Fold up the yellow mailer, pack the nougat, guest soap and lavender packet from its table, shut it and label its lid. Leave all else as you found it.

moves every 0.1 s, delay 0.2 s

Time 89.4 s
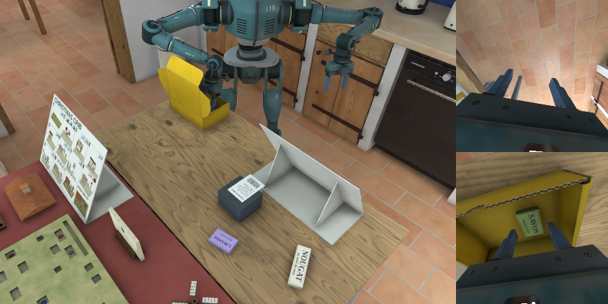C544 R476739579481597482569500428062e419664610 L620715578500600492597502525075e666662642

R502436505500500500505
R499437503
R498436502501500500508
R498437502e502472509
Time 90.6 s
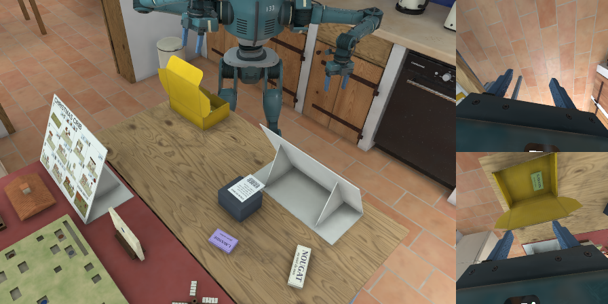C544 R459671585482597482569499428080e410639630 L620715578500600492597503525075e666662643

R436508506500501502505
R440508506
R447508506
R468505504
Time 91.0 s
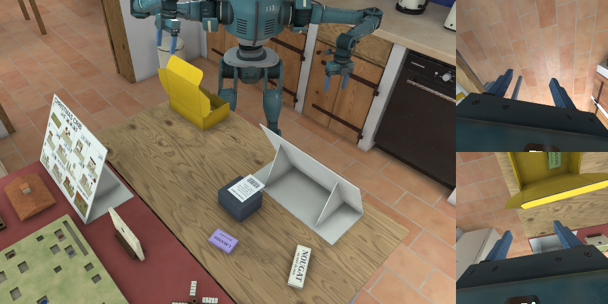C544 R429674587482597482569499428085e400655652 L620715578500600492597503525075e666662643

hold
hold
R500500499
B501501501
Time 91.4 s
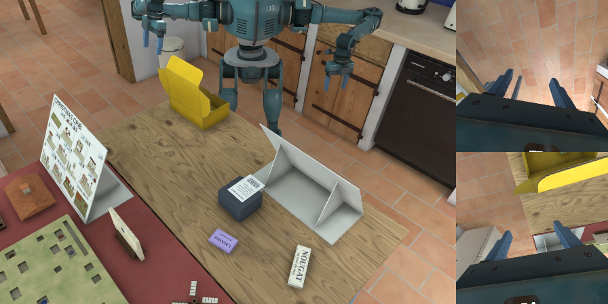C544 R421675588481596482569500428085e399658656 L620715578500600492597502525075e666662643

B507505510
B517512525
R502500498501500500500 B529521543
B538528556
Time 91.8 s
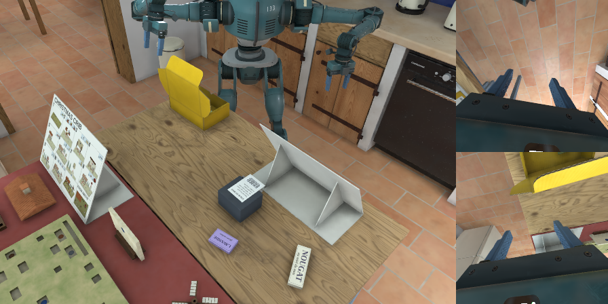C544 R425675582482596481571499430085e402658648 L625715578500600491596502528075e669662644

B543532564
B543532565
B539529558
B531523547
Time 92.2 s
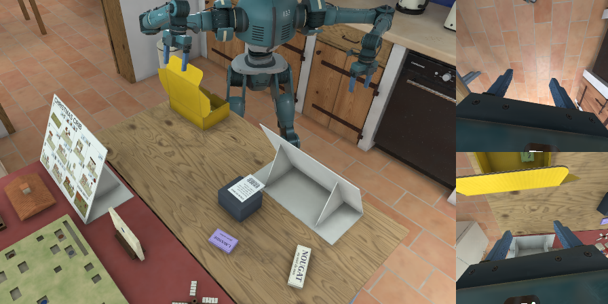C544 R454675550485597479582500442085e416658618 L651715578501600492590502543075e682662649

B521516533
B509507515
hold
hold
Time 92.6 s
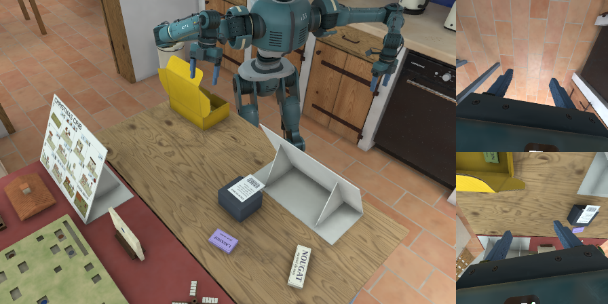C544 R480675529487597478588501453085e436658587 L671715581502600492584503554075e694662657

hold
hold
hold
hold
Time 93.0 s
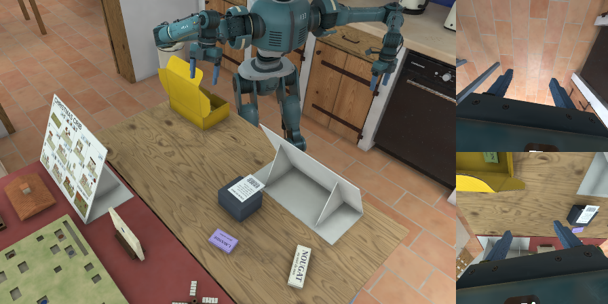C544 R479675529488597477588500453085e436658587 L671715582502600492584502554075e694662658

hold
B505500502
B514501506
B526502511
B538503516
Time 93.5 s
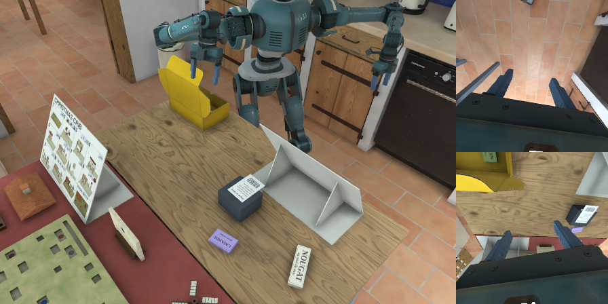C544 R480675527488597477589500453085e438658583 L672715581503600492584502554075e695662656

B547503520
B554504524
B560505526
B564505528
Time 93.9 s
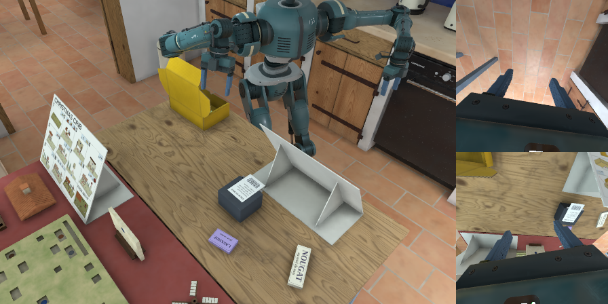C544 R494675504489597476591500459085e449658559 L683715569503600492581502559075e702662646

B566505528
B566505528
B564505527
B560505526
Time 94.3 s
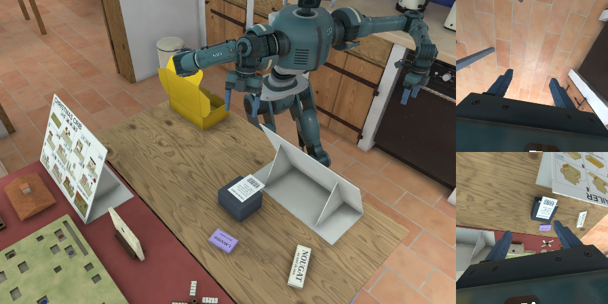C544 R518675473491597476594500467085e468658523 L700715553503600492575502566075e712662632

B554504524
B546503520
B537503516
B527502512
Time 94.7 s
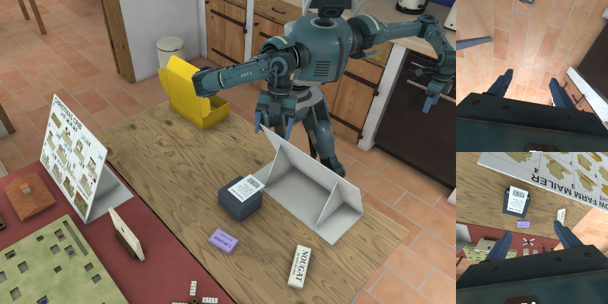C544 R540675448493597475596500473085e486658495 L716715542504600493570502571075e722662621

B516501507
hold
hold
hold
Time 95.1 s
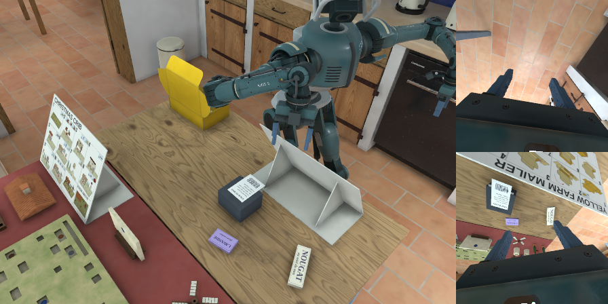C544 R548675440493597475597500476085e493658486 L721715538504600493569502573075e726662618

hold
hold
hold
hold
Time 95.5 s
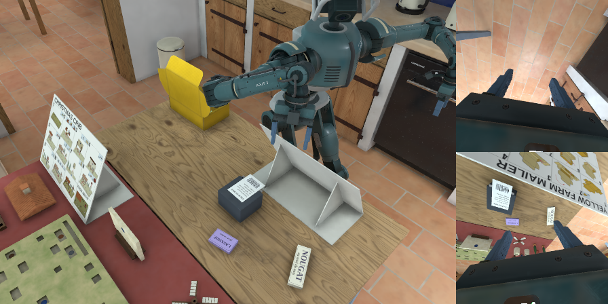C544 R547675441494597475597500476085e492658486 L721715538504600493569502573075e725662618

R486514492499491500500
R471527485497482499500
R463534482497478499500
R463535481496477499500
R463535481496476499500
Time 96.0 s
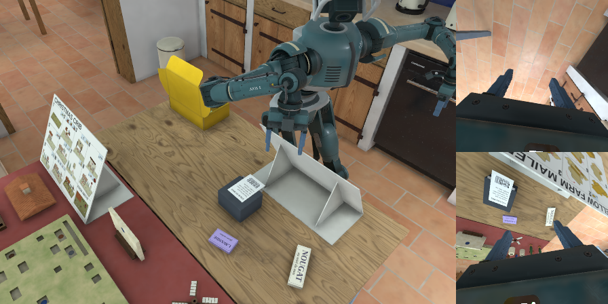C544 R541681437498596473599499489085e488663492 L721715538504600493569503573075e725662618

R463536481496476499500e490516528
R463536481496476499500e494515521
R463535481496476499500
R463535482496476499500
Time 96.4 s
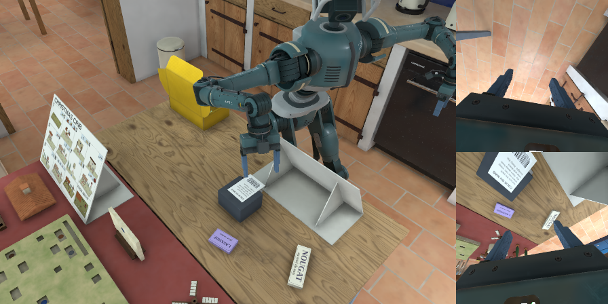C544 R525696429511595470597497524085e482671505 L721715538504600493569503573075e725662618

R463536482496476500500
R463535482496477500500
R465535482497477499500e505501486
R466534483497477499500e507497479
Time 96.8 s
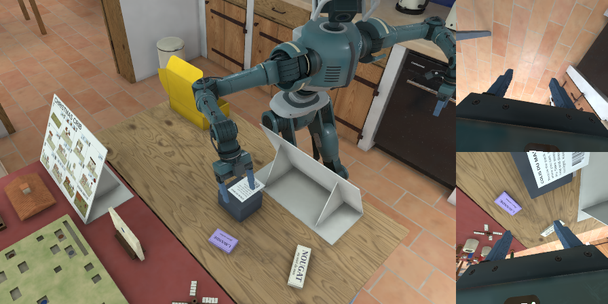C544 R507714420525592471580498560085e481673509 L721715538504600493569503573075e725662618

R470530484496479499500
R481517491498488500500
R494504496499496500500
hold
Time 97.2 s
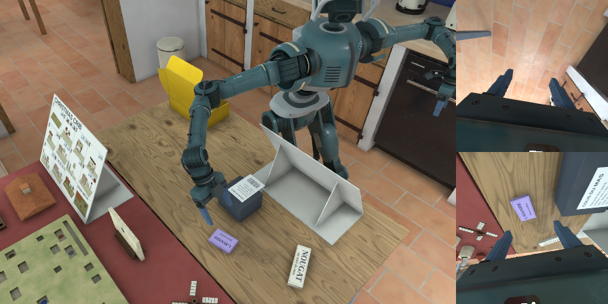C544 R493728413535591476558499582085e484671500 L721715538504600493569502573075e725662618

hold
R504515495
R507529490
R509535488e510486478
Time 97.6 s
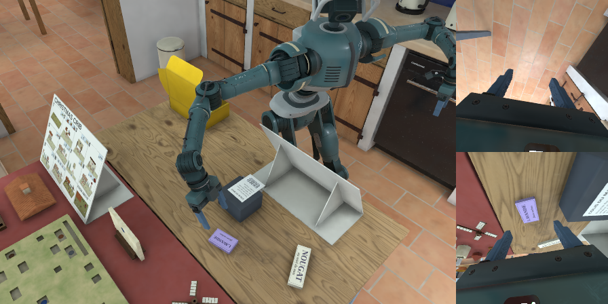C544 R493728413535591476556500583085e484671500 L721715538504600493569502573075e725662618

R508533490
R506528493
R505521494
R505519496
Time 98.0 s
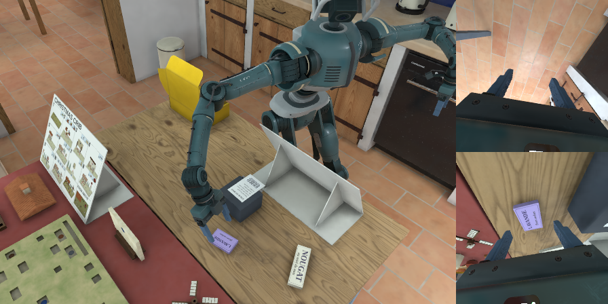C544 R497743408535591477557499582085e490665489 L721715538504600493569502573075e725662618

R504518497e509502490
R503511498e505503495
Re502502499
hold
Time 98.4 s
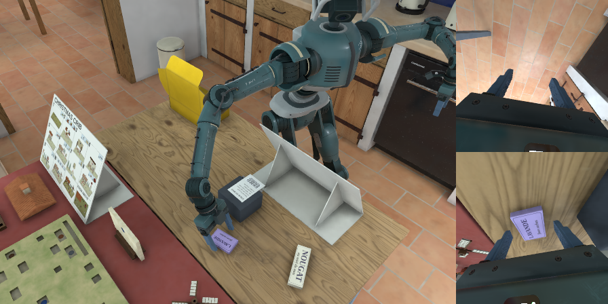C544 R498751407535591477557499582085e494666484 L721715538504600493569502573075e725663618

R499500500500500500460
R500500500500500500460
R500500500500499500460
R500500500499500500460
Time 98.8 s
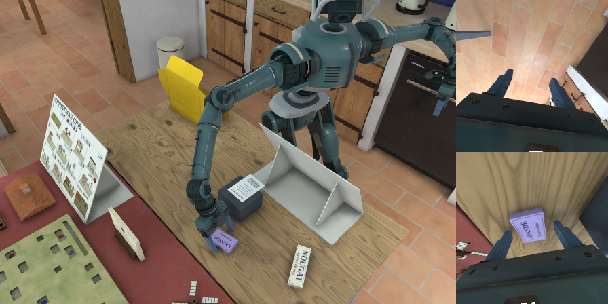C544 R498751407535591476557500582077e494666484 L721715538504600493569502573075e725663618

R500500500500500500460
R500500500500500500460
R500500500500500500490
R500500501500500500490
